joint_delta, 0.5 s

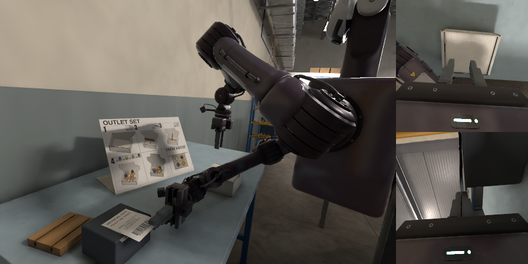R joints 55 -9 -94 63 -8 34 -39, 334 371 82, -33 94 0, 0 1 -100, 0. L joints 124 -1 -114 82 -71 35 11, 488 -43 188, 2 1 -100, 34 -94 0, 30. Torso joints 738. Base. Camera -32 621 391, 69 -70 -18, -70 -71 8

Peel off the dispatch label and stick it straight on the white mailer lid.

R514564505684513377530500 L489433468386495542451500 B500500500
